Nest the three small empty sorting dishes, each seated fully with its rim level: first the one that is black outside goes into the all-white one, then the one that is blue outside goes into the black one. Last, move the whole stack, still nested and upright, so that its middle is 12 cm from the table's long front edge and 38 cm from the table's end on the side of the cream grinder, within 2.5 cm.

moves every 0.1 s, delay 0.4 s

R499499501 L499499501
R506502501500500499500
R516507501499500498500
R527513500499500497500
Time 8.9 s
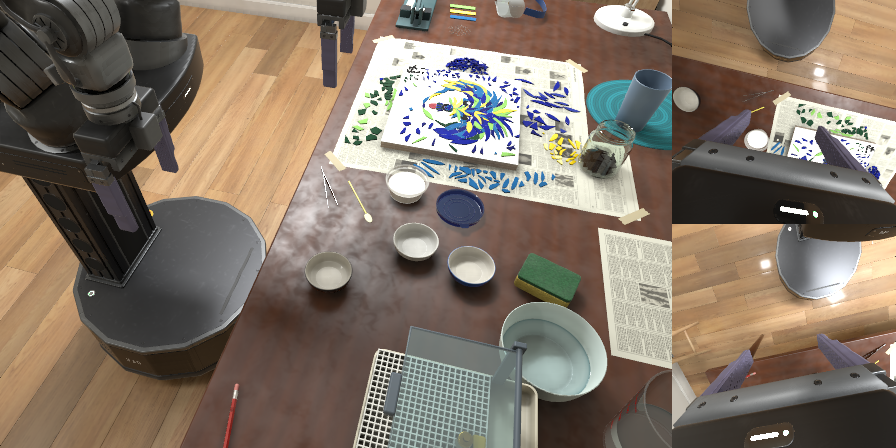C549 R432628374500600500526500597110e360528405 L501627456500600500526500596110e436535505

R538518500499500496497
R544521500499500495500
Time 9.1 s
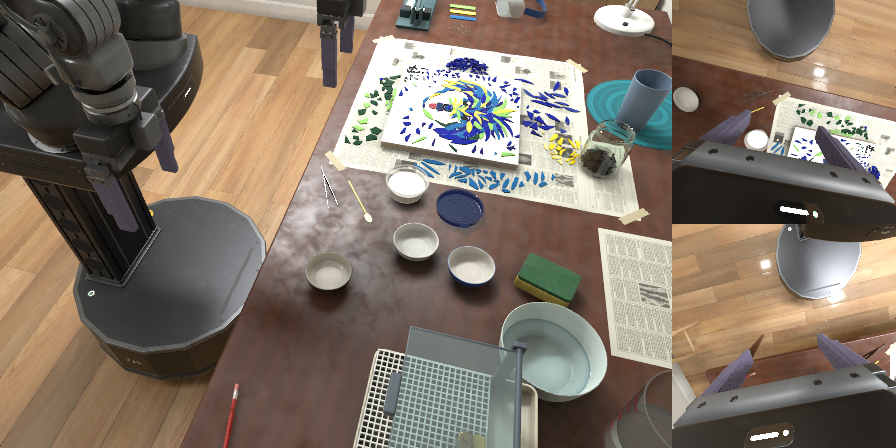C549 R434629374501600500526500597110e361528404 L501627457500600500526500596110e436535505

R546522500499500495500
R547522500498500494500
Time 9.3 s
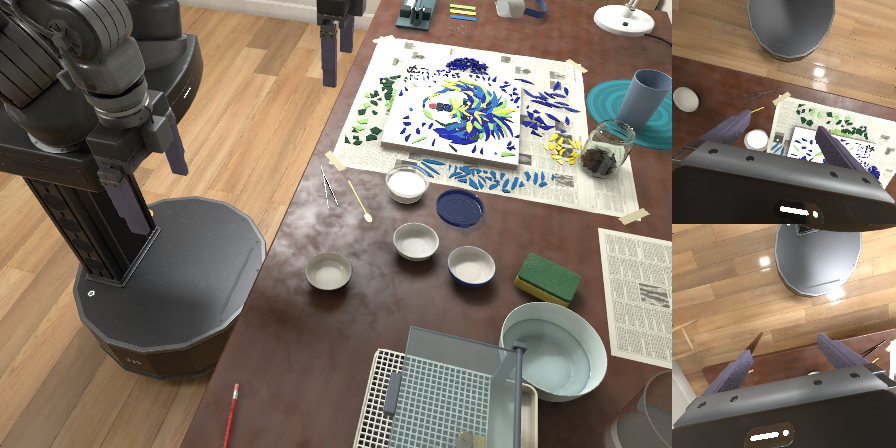C549 R439632374502600499526500597110e366528400 L501627457500600500526500597110e436535505

R548522500498500494500
R548522500498500494500
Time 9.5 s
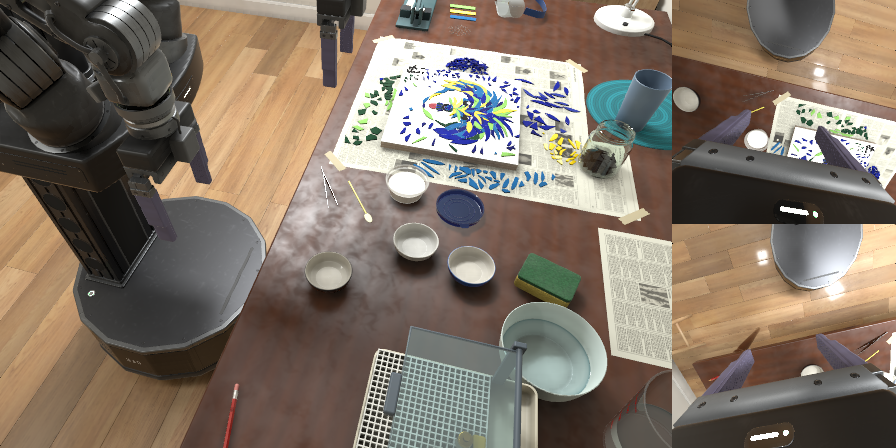C549 R449637373505600499526500597107e373530394 L501627456500600500526500596110e436535505

R547522500498500494497
R546524500498500494500
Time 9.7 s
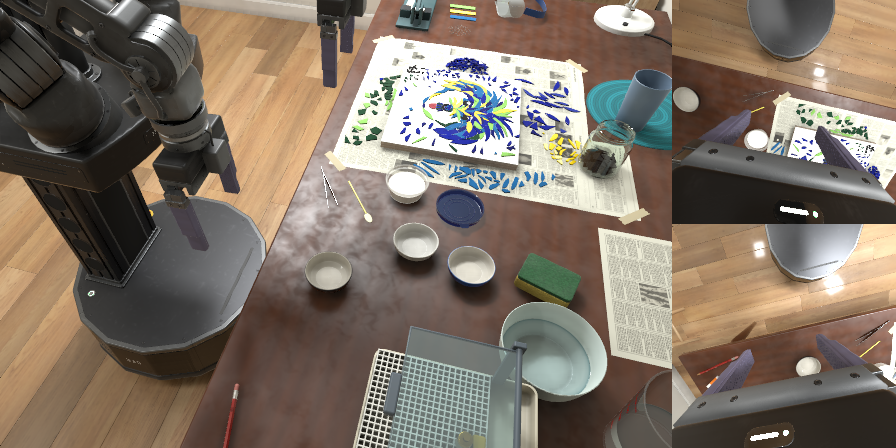C549 R462643373510599497526500597107e381532388 L501627456500600500526500596110e436534505

R543527500499500494500
R538531500499500495500
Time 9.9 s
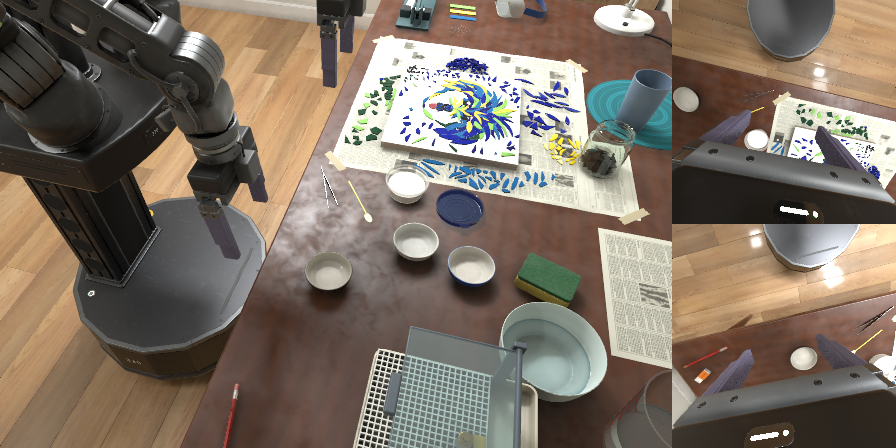C549 R471647373512599497526500597107e390536384 L501627456500600500526500596110e436534505

R530534499
R521530500
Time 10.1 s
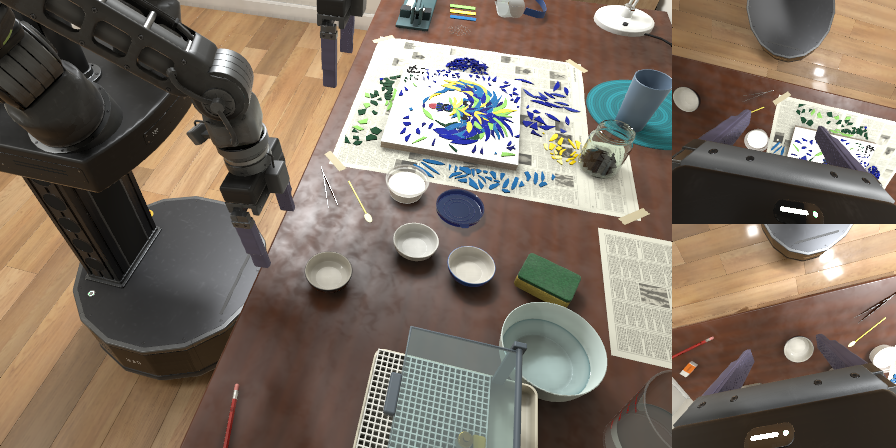C549 R481653373516599496526500597107e398541380 L501627456500600500526500596110e436534505

R513521500
R506511500
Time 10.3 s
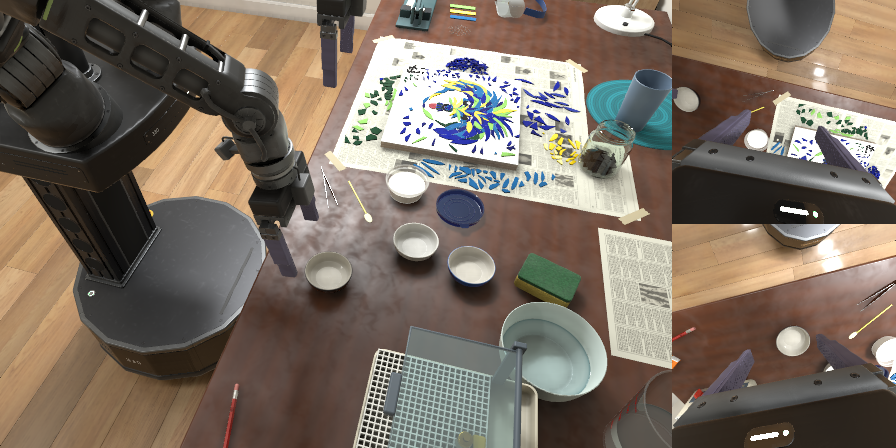C549 R492662373519598495526499597104e406546378 L501627456500600500526500596110e436534505

R501504500
hold
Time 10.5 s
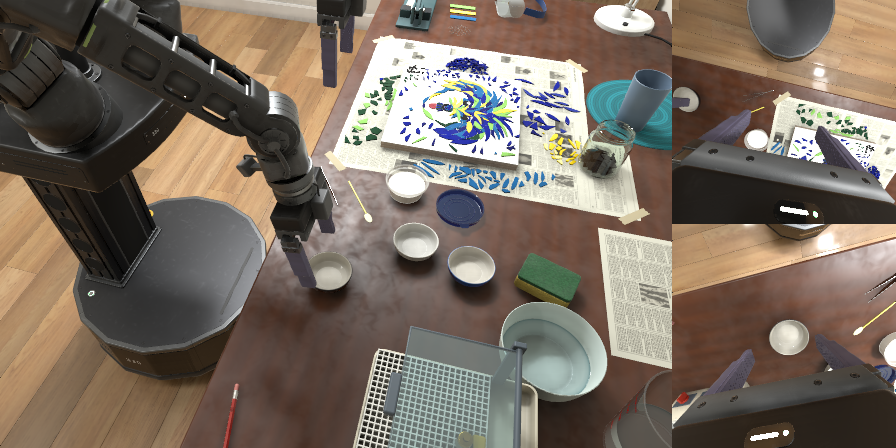C549 R495667373520598495526500597104e413551377 L501627456500600500526500596110e436534505

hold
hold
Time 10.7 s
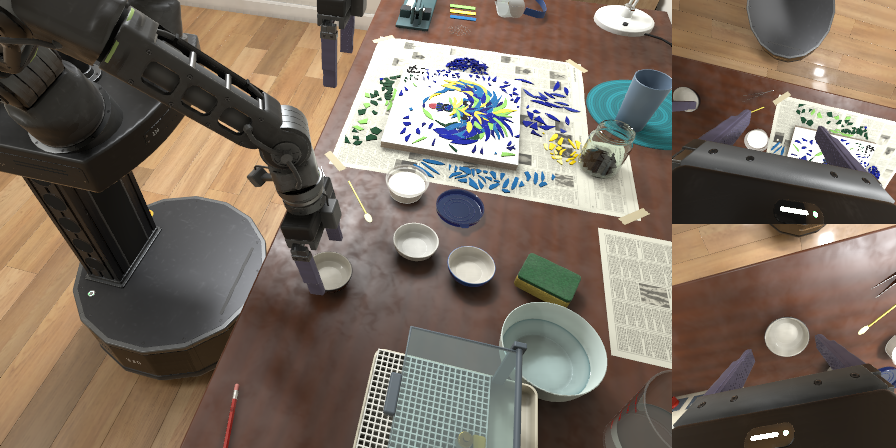C549 R497670373520598495526500597104e415553377 L501627456500600500526500596110e436534505

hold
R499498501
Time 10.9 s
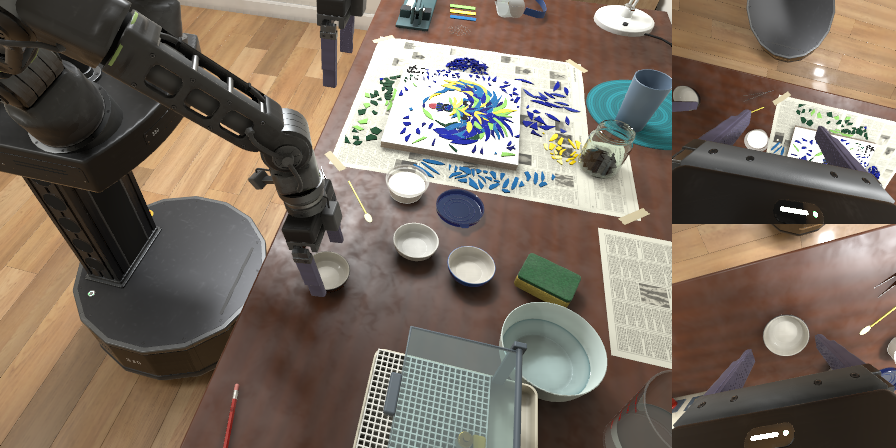C549 R497670373520598495526500597104e415553377 L501627456500600500526500596110e436534505

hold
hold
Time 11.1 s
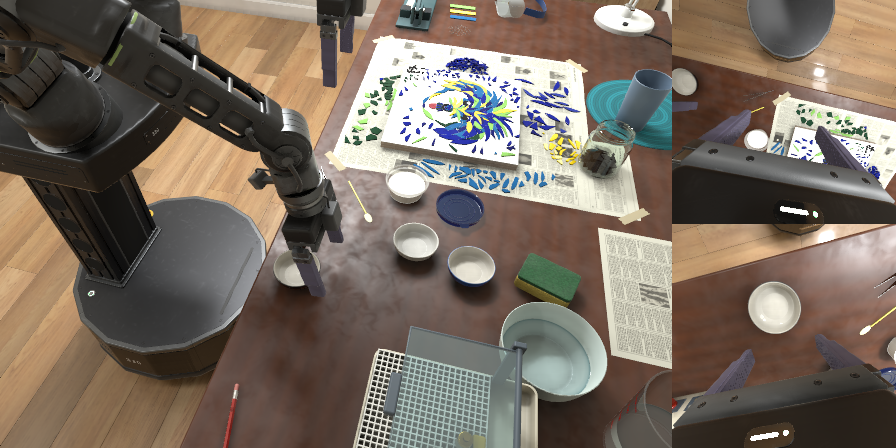C549 R497670373520598495526500597104e415553377 L501627456500600500526500596110e436534505

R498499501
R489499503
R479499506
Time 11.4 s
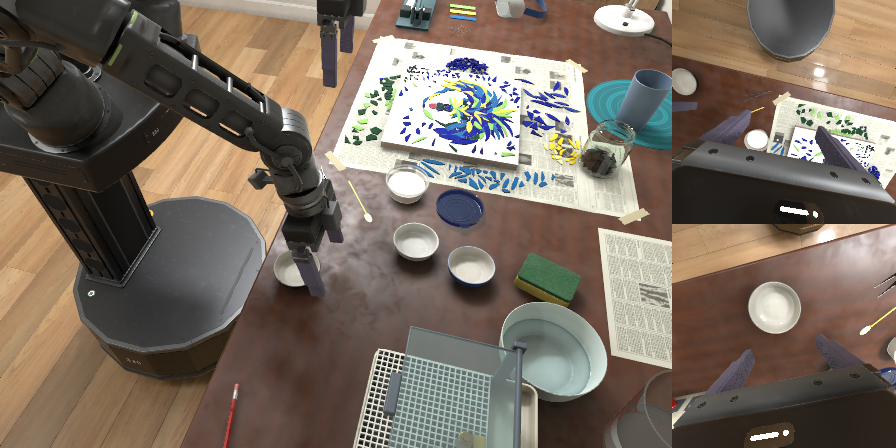C549 R497670373520598495526500597104e415553377 L501627456500600500526500596110e436534505

R472499508
R471501509500500500495
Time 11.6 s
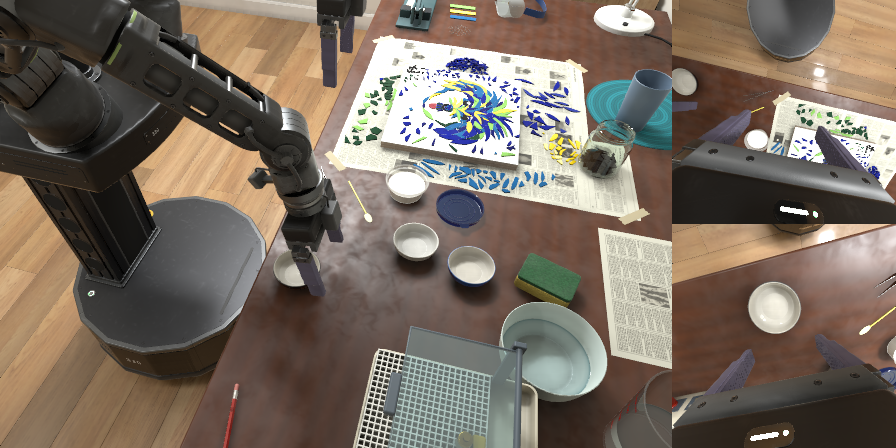C549 R497670373520598495526500597104e415553377 L501627456500600500526500596110e436534505

R479509506e494497498
R490516503500500501491
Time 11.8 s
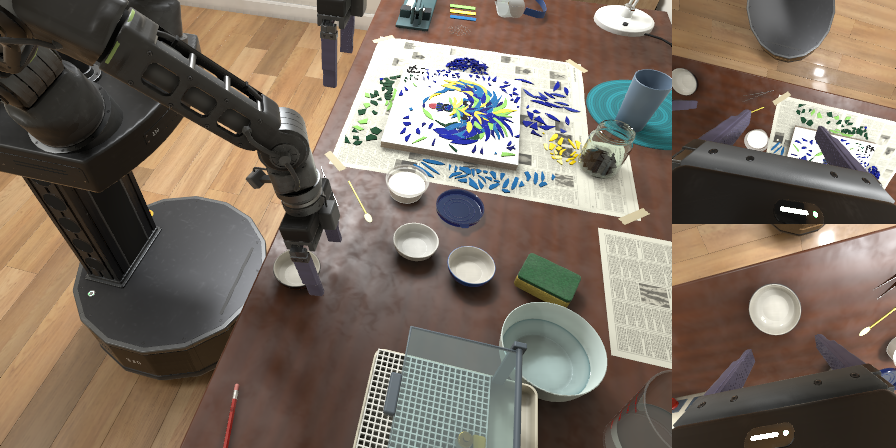C549 R494670373520598495526500597104e412550378 L501627456500600500526500596110e436534505

R496518501
R498515501
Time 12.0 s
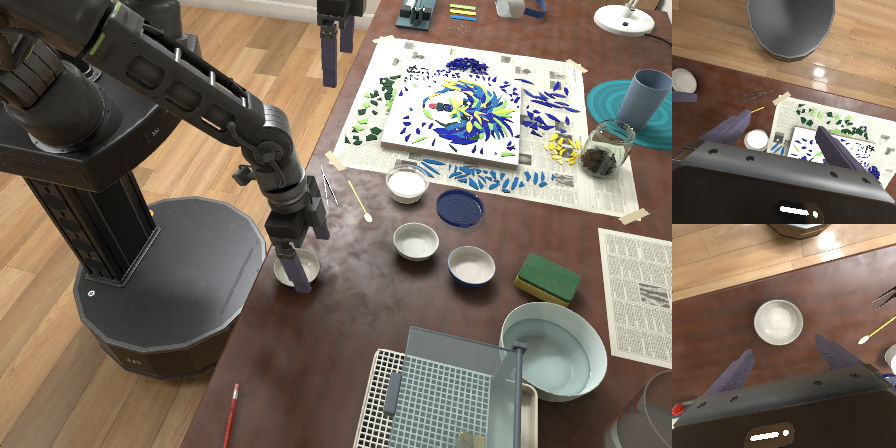C549 R487670375521598495526500597104e409547379 L501627456500600500526500596110e436534505

R499508501
hold
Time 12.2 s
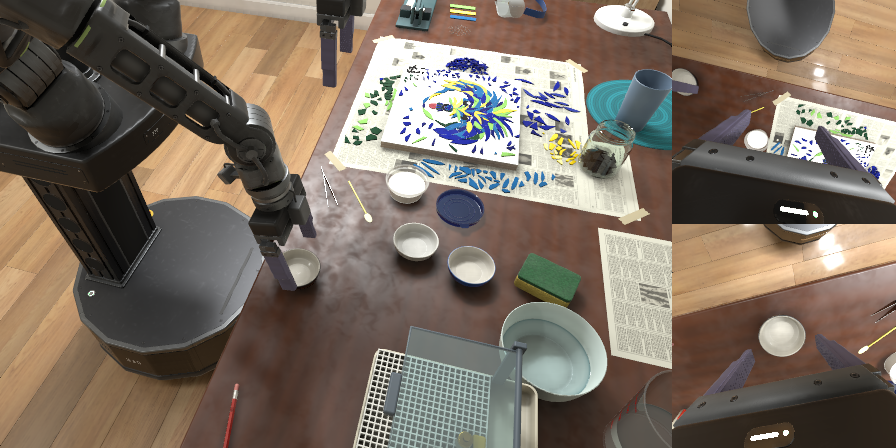C549 R483674376520598495526500597101e409548378 L501627456500600500526500596110e436534505

hold
R500499501500500500484
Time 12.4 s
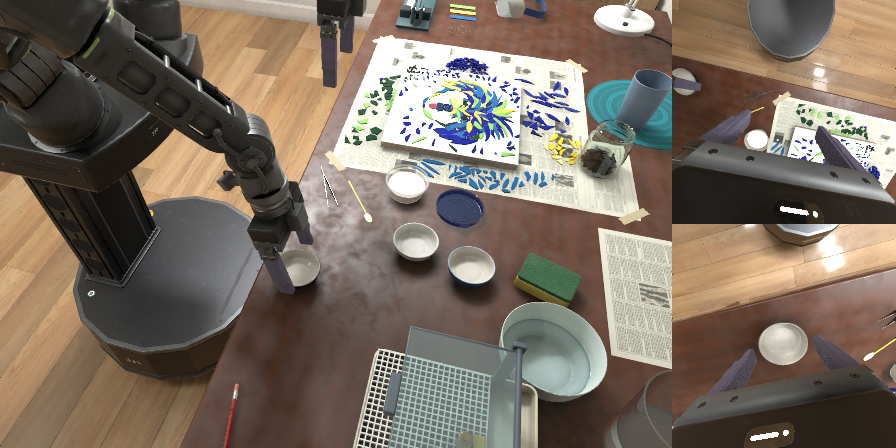C549 R483678376520598495526500597095e411550377 L501627456500600500526500597110e436534505

hold
hold
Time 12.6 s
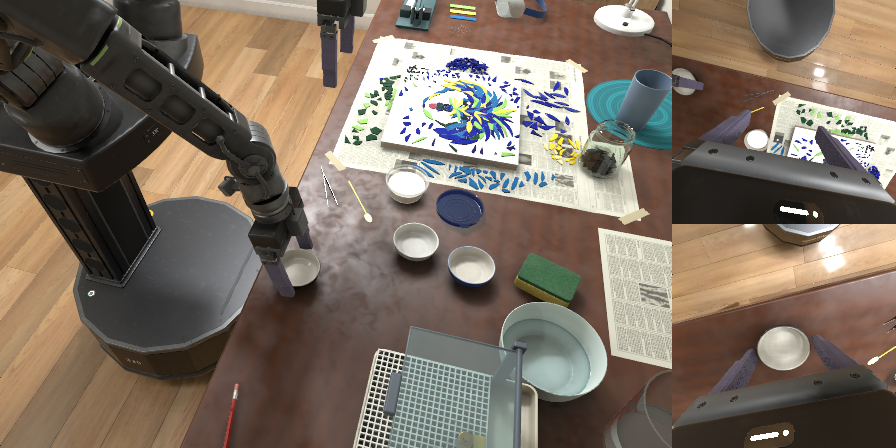C549 R483678376520598495526500596095e412550377 L501627456500600500526500596110e436534505

hold
hold
hold
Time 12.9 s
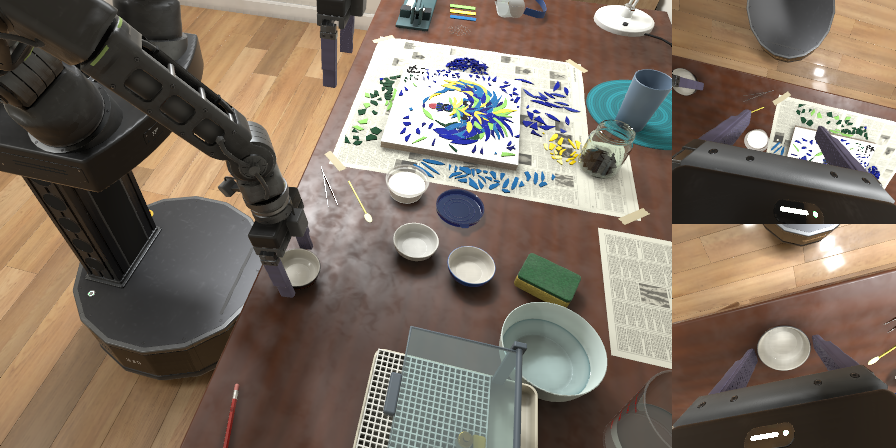C549 R483678376520598495526500596095e412550377 L501627456500600500526500596110e436534505

R499498501
R499492501
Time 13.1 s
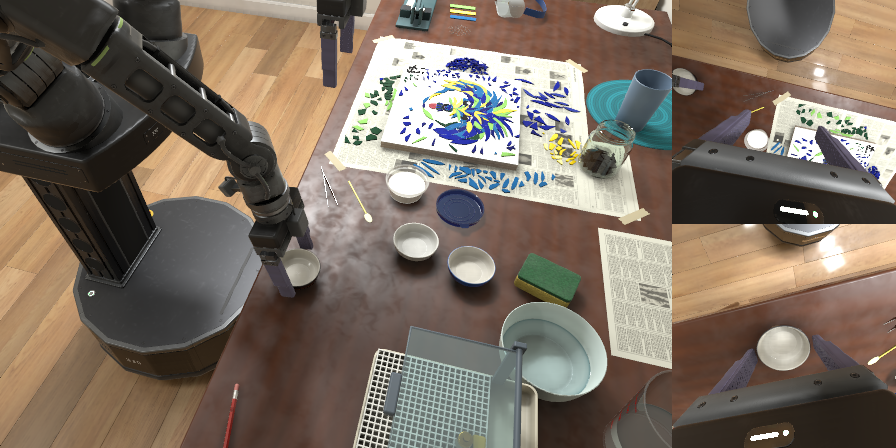C549 R483678376520598495526500596090e412550377 L501627456500600500526500596110e436534505

R500485500
R499480500
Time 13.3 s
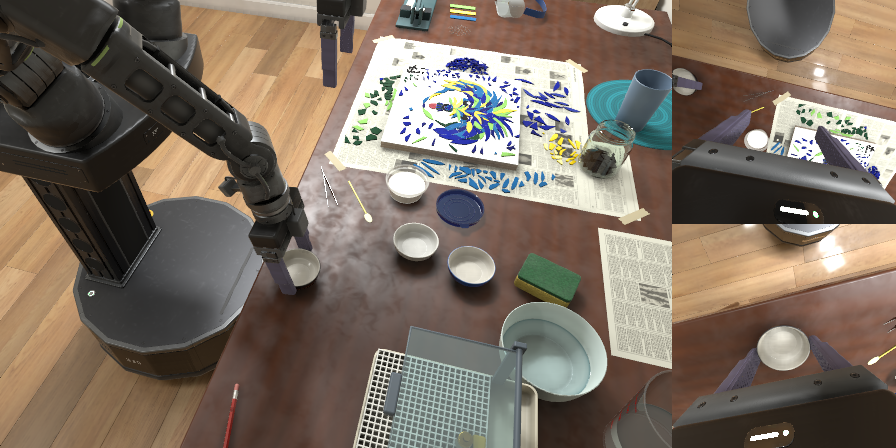C549 R483678376520598495526500596084e412550377 L501627456500600500526500596110e436534505

R499478501
R499481501
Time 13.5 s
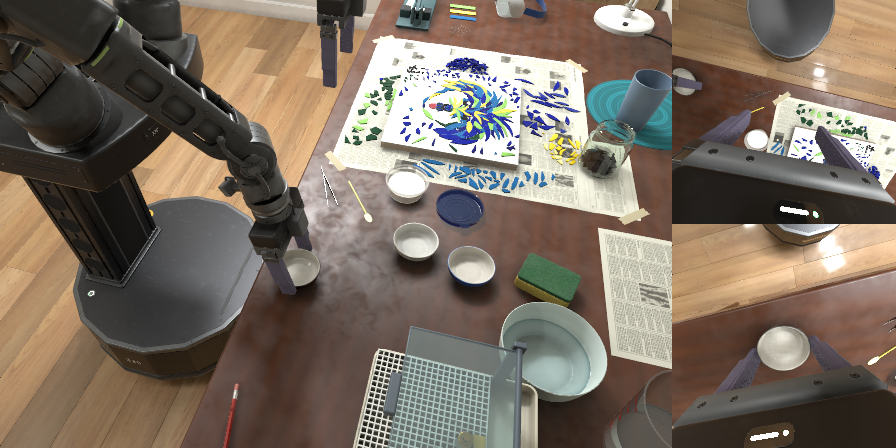C549 R483678376520598495526500596084e411549378 L501627456500600500526500596110e436534505

R499486500
hold
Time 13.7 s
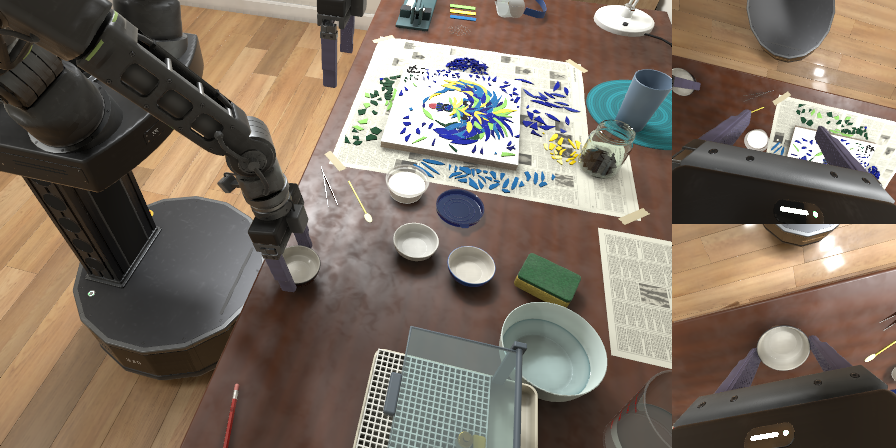C549 R483674376520598495526500596084e409548378 L501627456500600500526500596110e436534505

R500497501
hold
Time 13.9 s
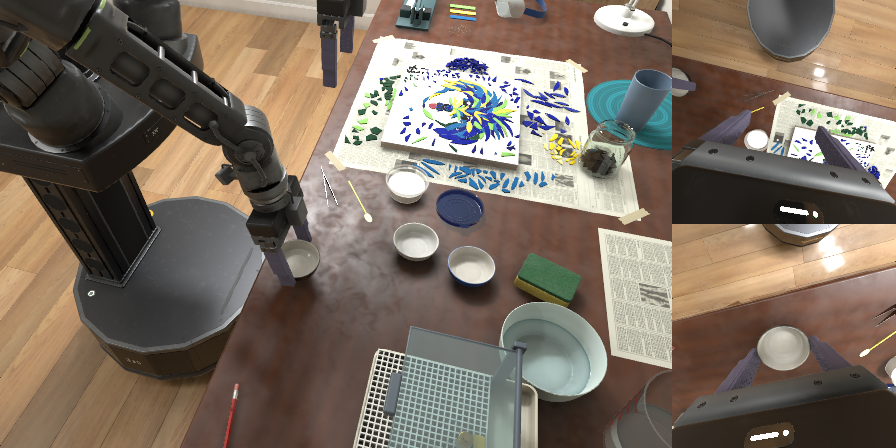C549 R483669376520598495526500596084e406546379 L501627456500600500526500596110e436534505

hold
R510499504
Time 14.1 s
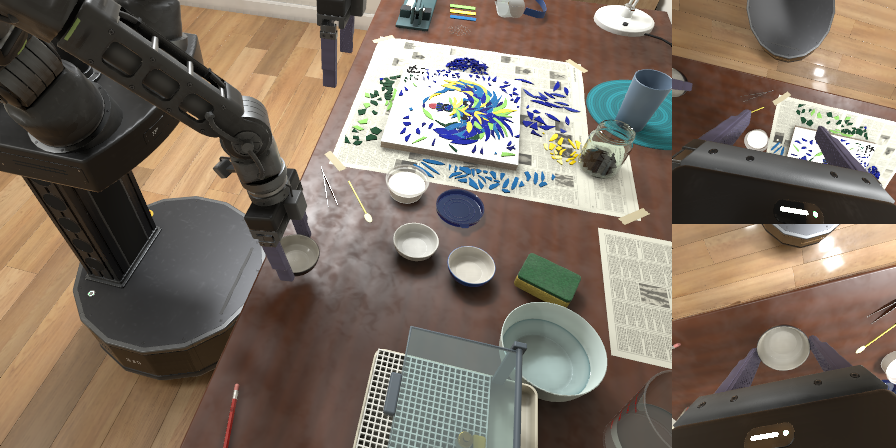C549 R483667376520598495526500596084e405545379 L501627456500600500526500596110e436534505

R523499507
R536500510
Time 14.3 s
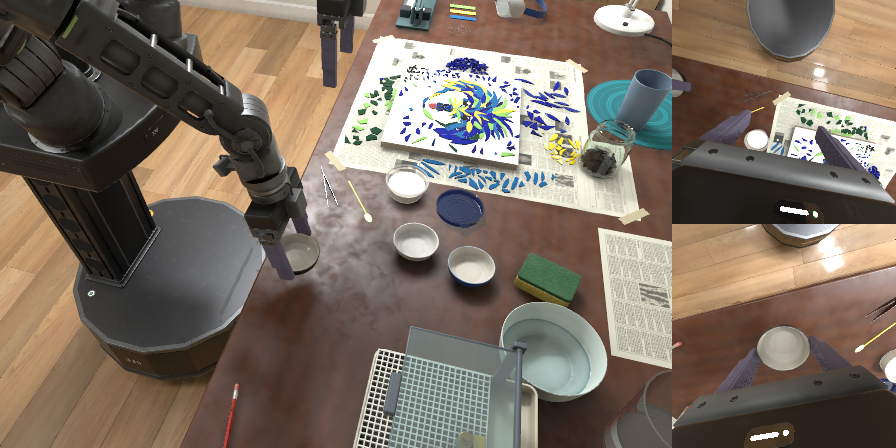C549 R483667376520598495526500596084e406545379 L501627456500600500526500596110e436534505

R545500513
R548499514499500499500
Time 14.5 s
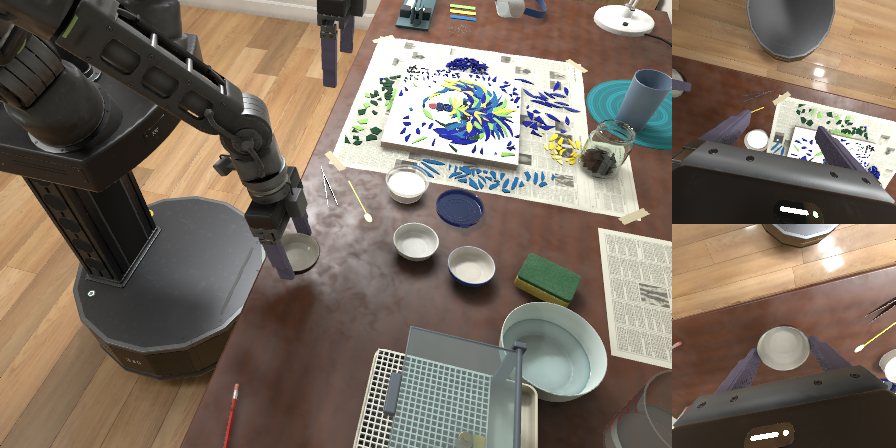C549 R485667377520598495526500596084e407546379 L501627456500600500526500596110e436534505

R549499514
R550499514
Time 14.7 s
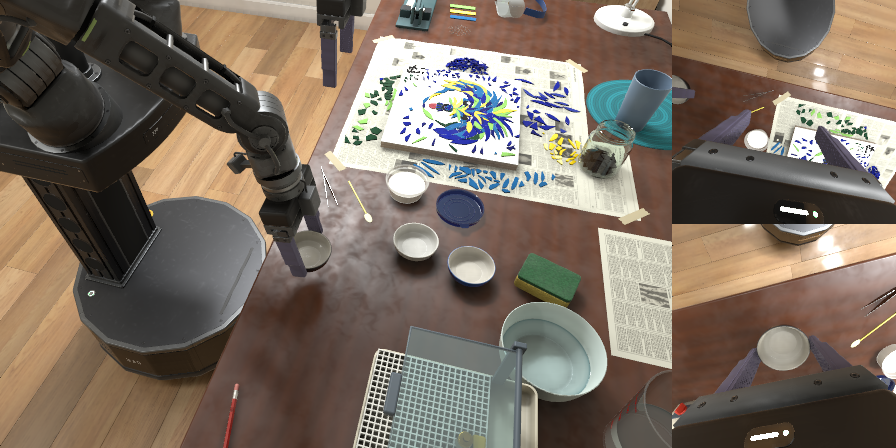C549 R496667380519598495526500596084e413549379 L501627456500600500526500596110e436534505

R550499514
R548499514e531535514
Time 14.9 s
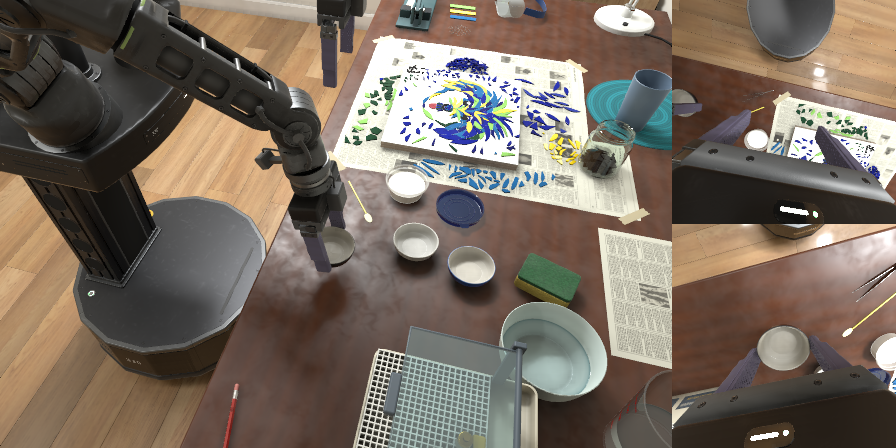C549 R507667383519598494526500596084e420554381 L501627456500600500526500596110e436534505

R543499512
R532499509
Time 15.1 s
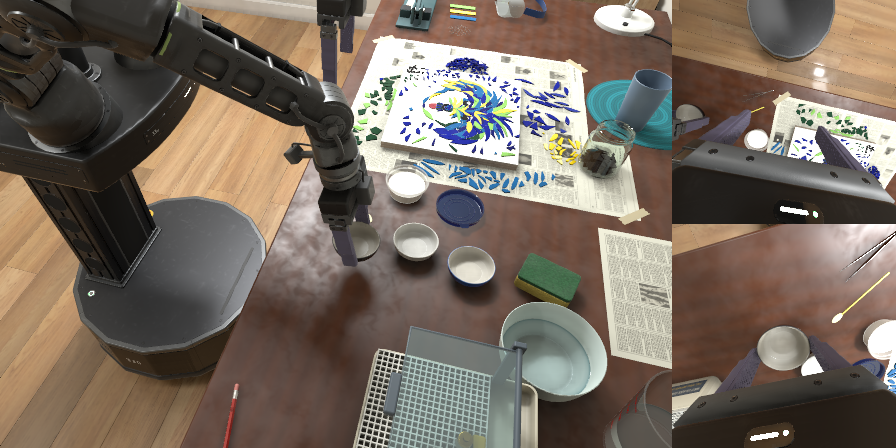C549 R515668385519598494526500596084e428560384 L501627456500600500526500596110e436534505

R521498506
R510498503
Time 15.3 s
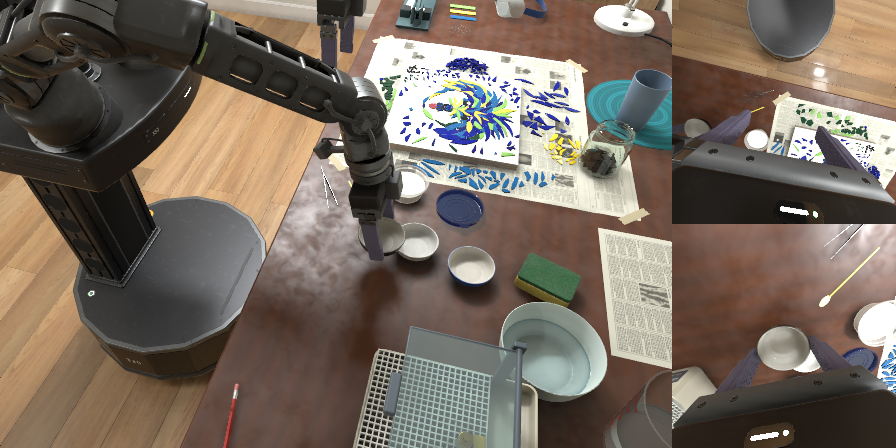C549 R526668388519598494526500596084e435568387 L501627457500600500526500596110e436534505

R502499501
hold
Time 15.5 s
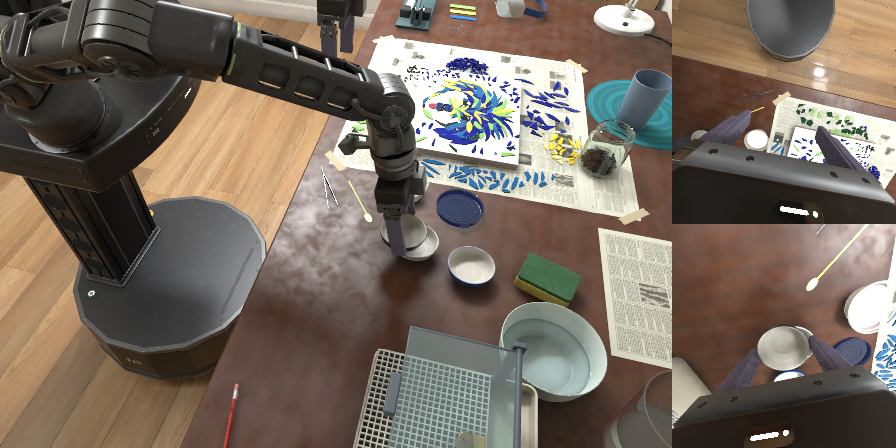C549 R535668390519598494526500596084e440575391 L501627457500600500526500596110e436534505

hold
hold
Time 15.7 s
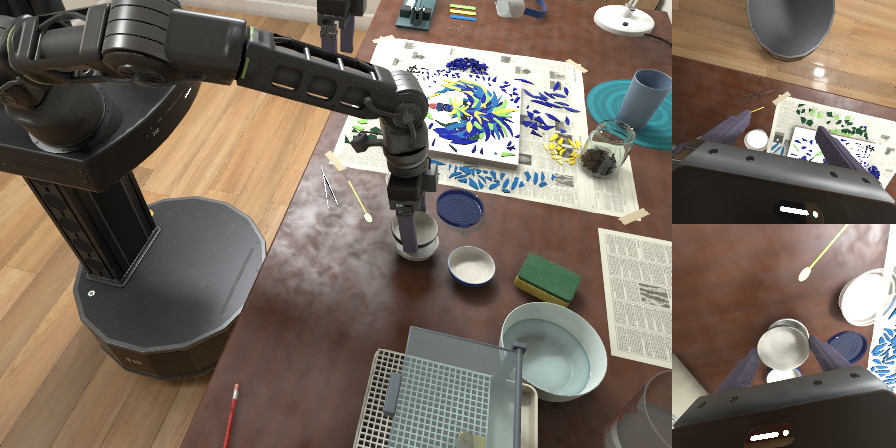C549 R537668391520598494526500596084e442577392 L501627457500600500526500596110e436534505

R503502502
R505506503
R504510503
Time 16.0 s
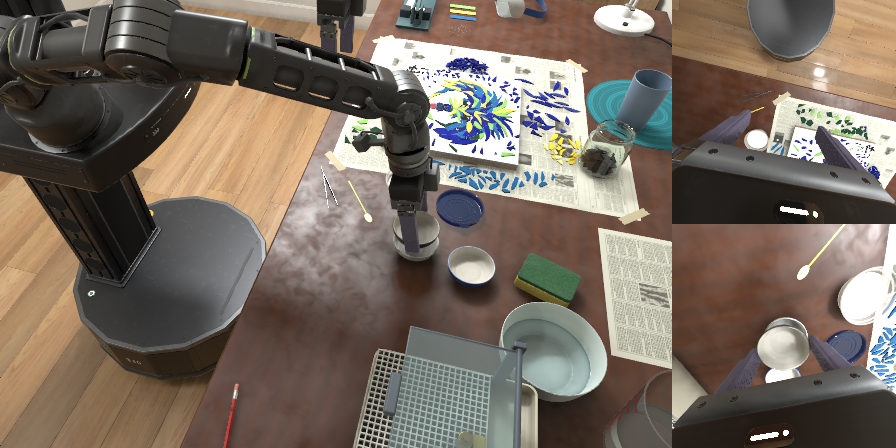C549 R537668391520598494526500596084e442577392 L501627457500600500526500596110e436534505

R501510501
R499510501
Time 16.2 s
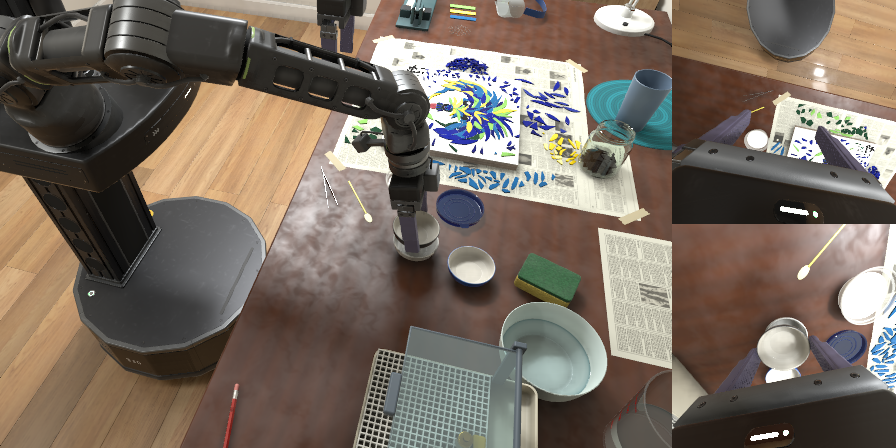C549 R537668391520598494526500596084e442578393 L501627457500600500526500597110e436534505

R499509500500500500520
R499505500
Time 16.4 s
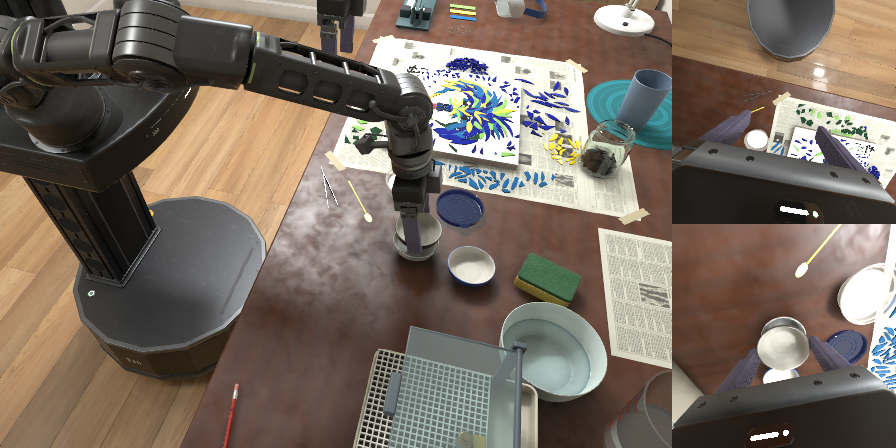C549 R538671392520598494526500596084e443580394 L501627457500600500526500596110e436534505

hold
hold
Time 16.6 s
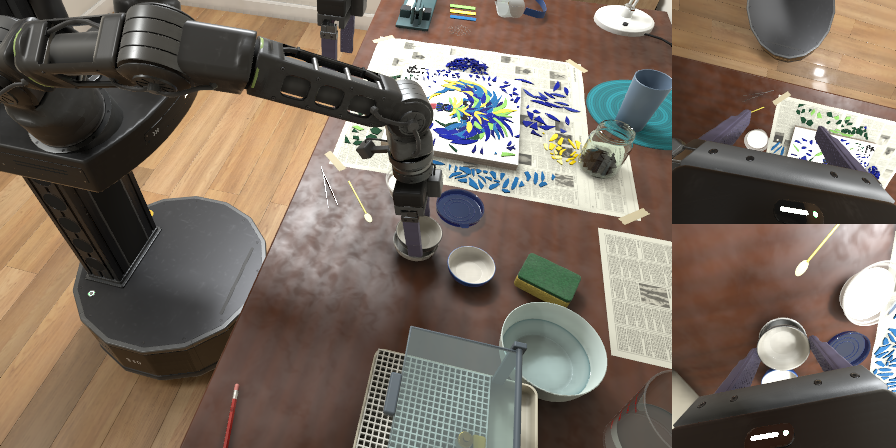C549 R539673392520598494526500596084e444581394 L501627457500600500526500596110e436534505

hold
hold
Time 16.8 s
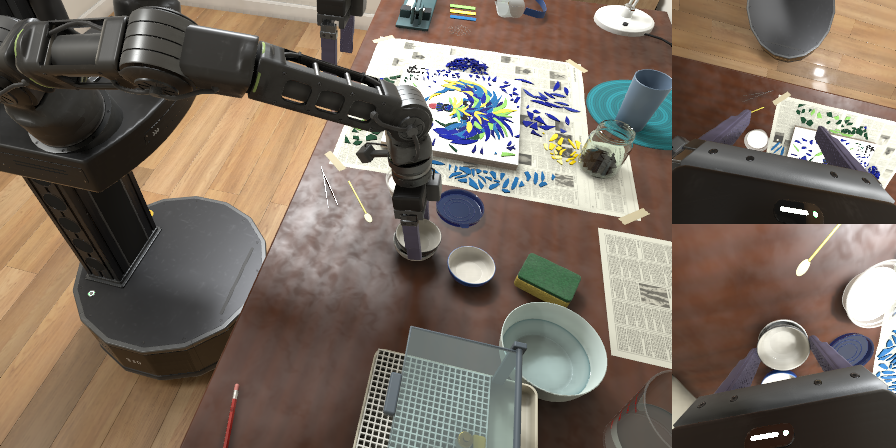C549 R539674392520598494526500596084e444582394 L501627457500600500526500596110e436534505

hold
hold
hold
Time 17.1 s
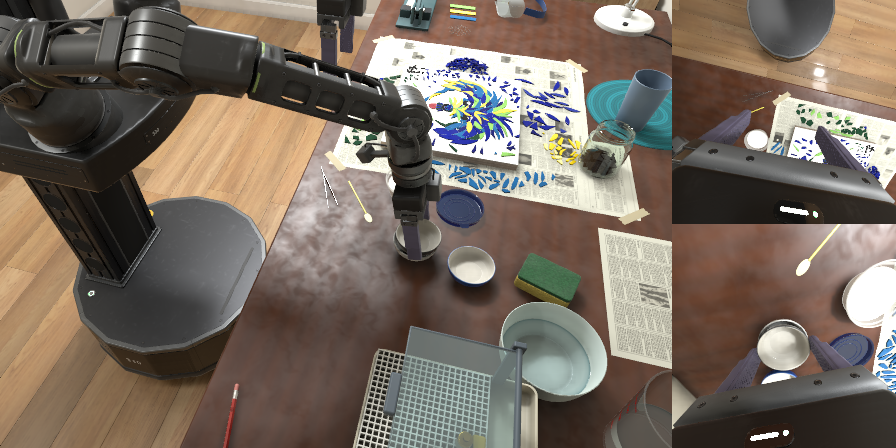C549 R539674392520598494526500596084e444582394 L501627457500600500526500596110e436534505

hold
hold
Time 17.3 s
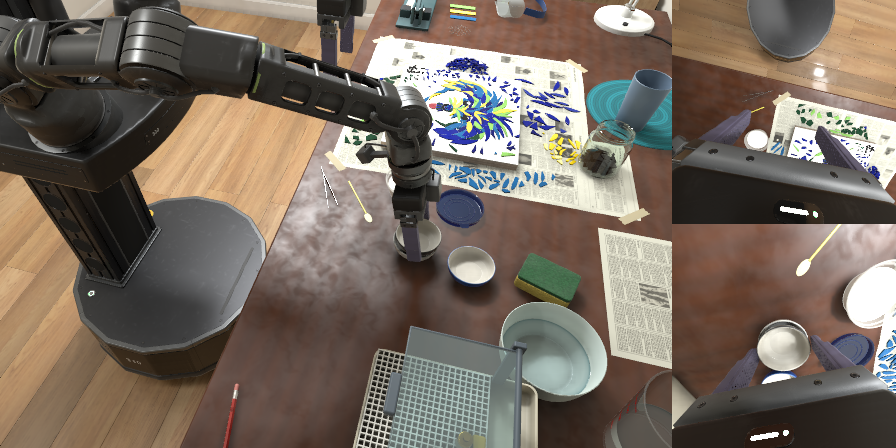C549 R539675392520598494526500596098e444582394 L501627457500600500526500596110e436534505

hold
R500489500
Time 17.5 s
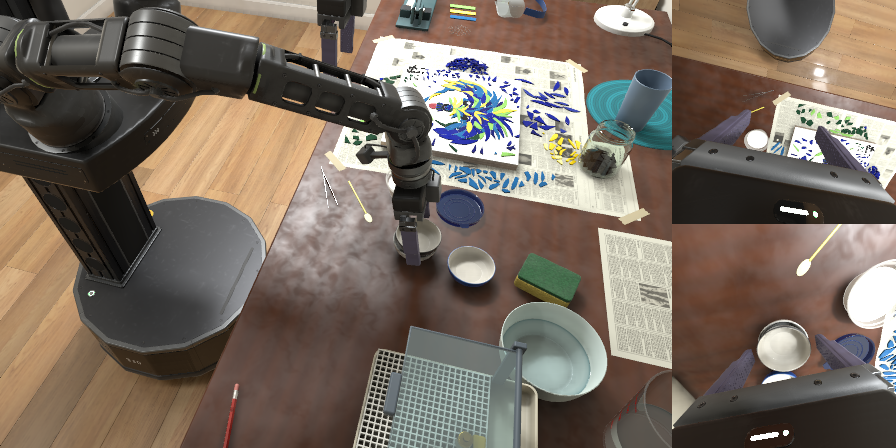C549 R539675392520598494526500596104e444582394 L501627457500600500526500596110e436534505

R502480499500500499500
R510481493499500494500
R520489486497500489500
R528496481496500486500
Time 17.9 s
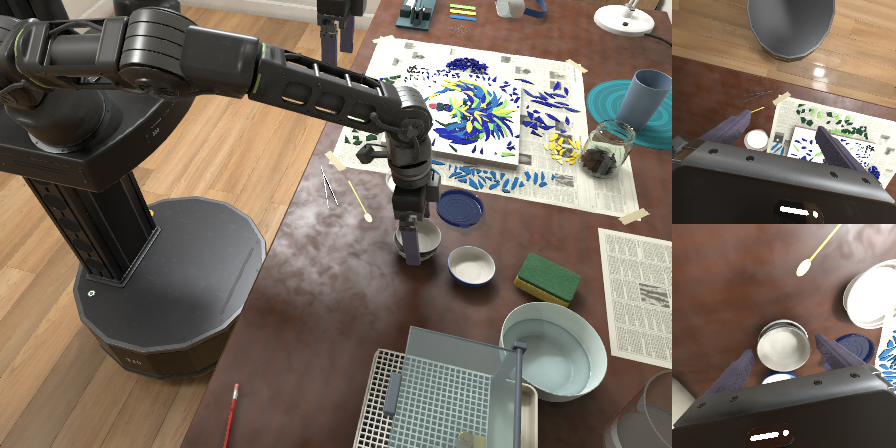C549 R539673391520598494526500596104e444582394 L501627457500600500526500596110e436534505

R532500479496500485500
R530501478496500485500
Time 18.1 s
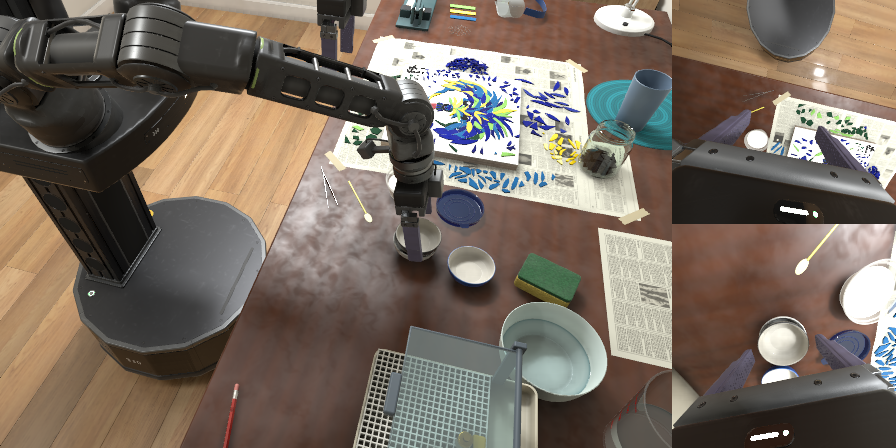C549 R540669391522597494526500597104e443579393 L501627457500600500526500596110e436534505

R527501480496500486500
R521499486497500489500
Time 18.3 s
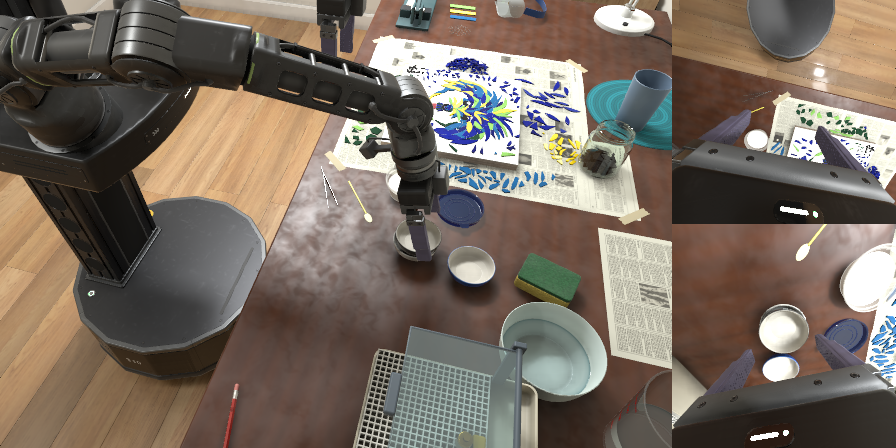C549 R545668387531595491526500597104e443580393 L501627457500600500526500596110e436534505

R513499491498500492500
R506499495
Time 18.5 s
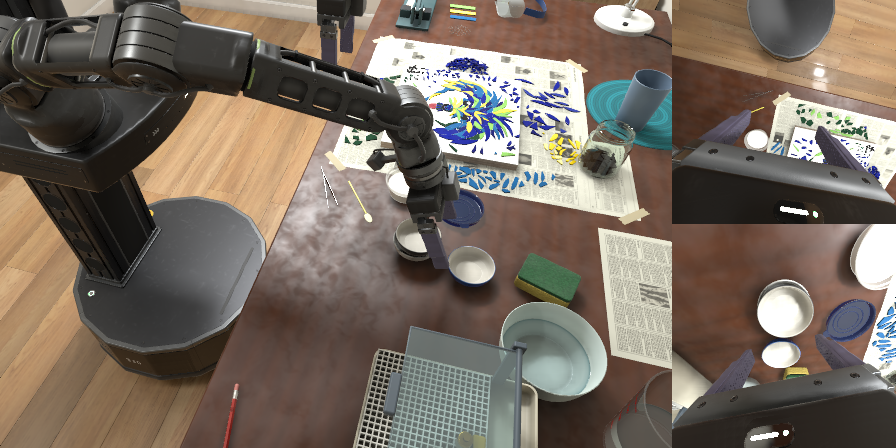C549 R554668381544589488526500597104e443582392 L501627457500600500526500596110e436534505

hold
hold
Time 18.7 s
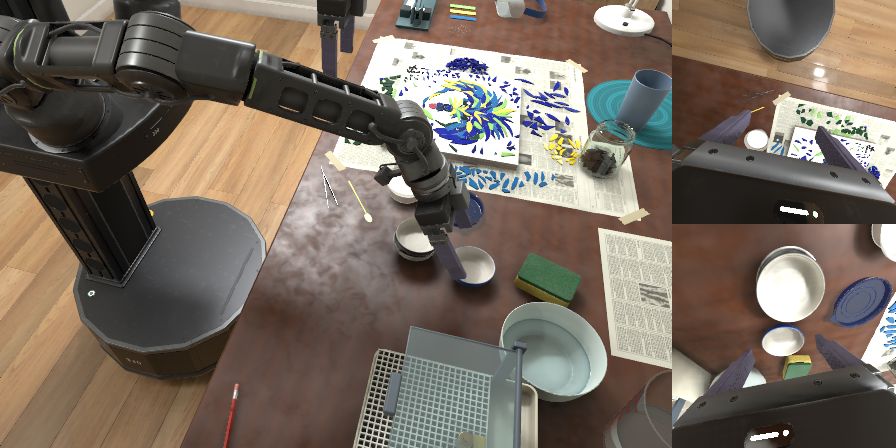C549 R559669378551585486526500597104e444584392 L501627456500600500526500596110e436534505

hold
hold
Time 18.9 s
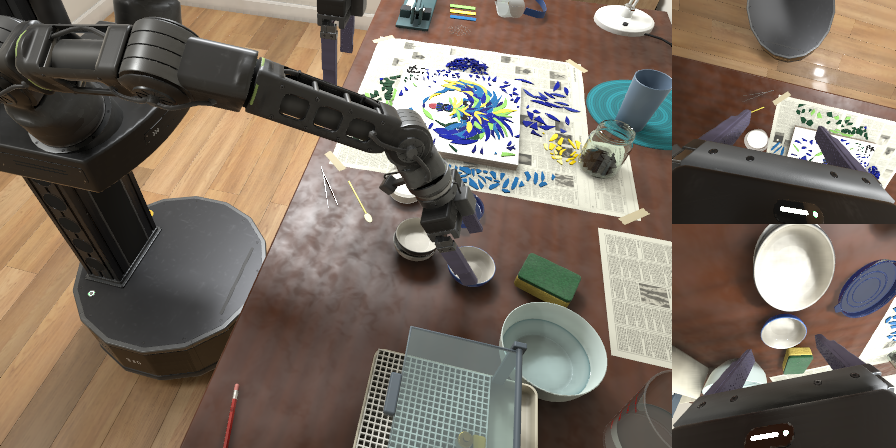C549 R561669376554583486526500597104e444585392 L501627457500600500526500596110e436534505

R501508503
R503518505500500499491
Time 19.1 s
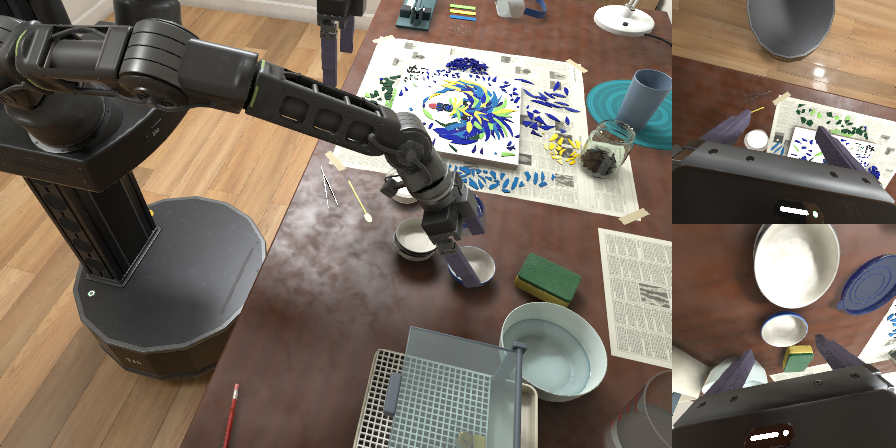C549 R561669376554583485526500597104e444585392 L501627457500600500526500596110e436534505

R502520504
R501515501
R499508500
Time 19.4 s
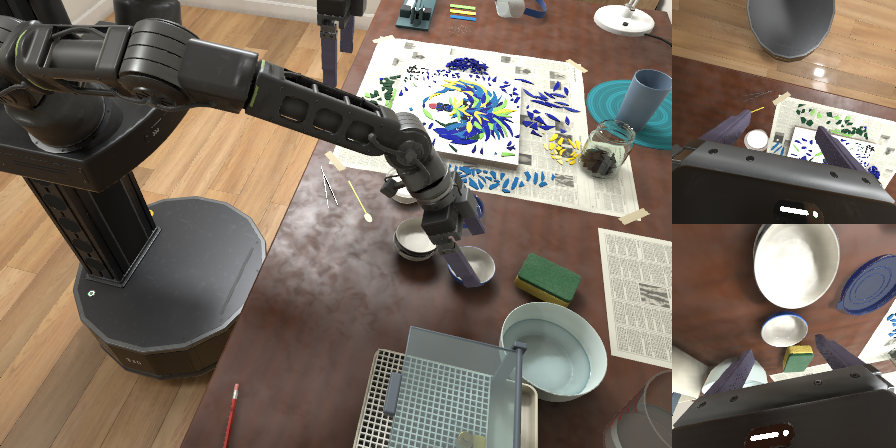C549 R561669376554583485526500597104e445586392 L501627457500600500526500596110e436534505

hold
R499499501
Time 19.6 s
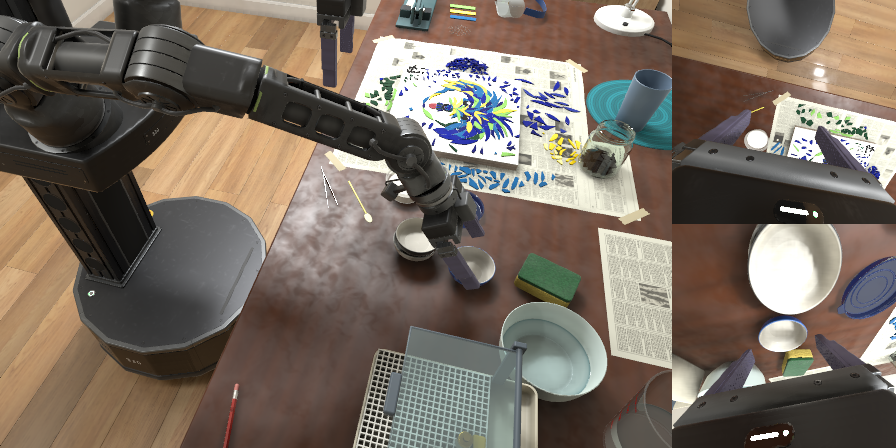C549 R562674377554583486526500597104e446590393 L501627457500600500526500596110e436534505

R499499501500500500484
hold
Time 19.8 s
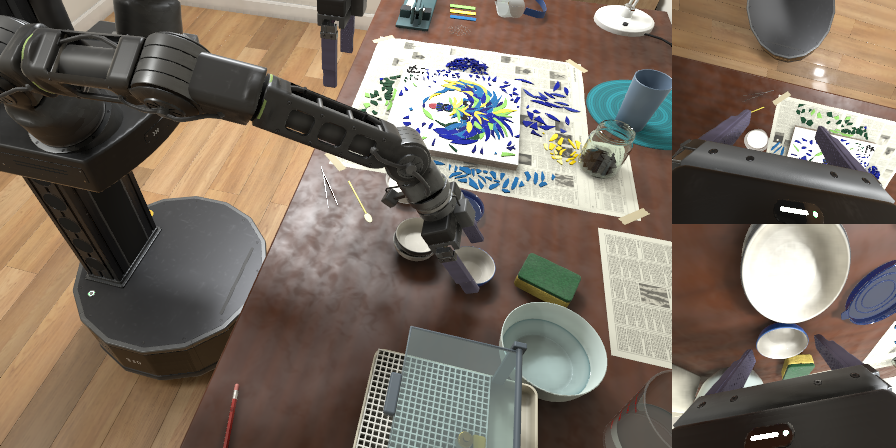C549 R562677378554583486526500597095e446591393 L501627457500600500526500596110e436534505

hold
hold
